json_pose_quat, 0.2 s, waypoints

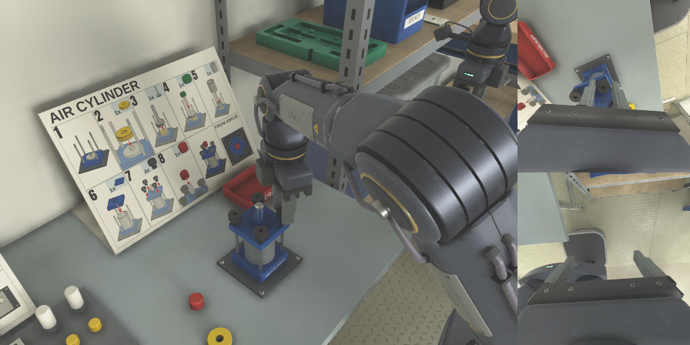R 329 -235 207, 0 0 -100, 0 -100 0, 110. L 470 164 138, 0 0 -100, -88 48 0, 30. Base. Camera 141 588 650, 53 -58 -62, -74 -67 -1
{"right": {"position": [0.329, -0.235, 0.207], "rotation": [0.000, 1.000, 0.000, -0.001], "gripper": 0.110}, "left": {"position": [0.470, 0.164, 0.138], "rotation": [0.000, -0.512, 0.859, 0.001], "gripper": 0.030}, "base": [0.000, 0.000, 0.000]}

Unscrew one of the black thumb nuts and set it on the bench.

{"left": {"position": [0.470, 0.164, 0.139], "rotation": [0.000, -0.268, 0.963, 0.001]}}
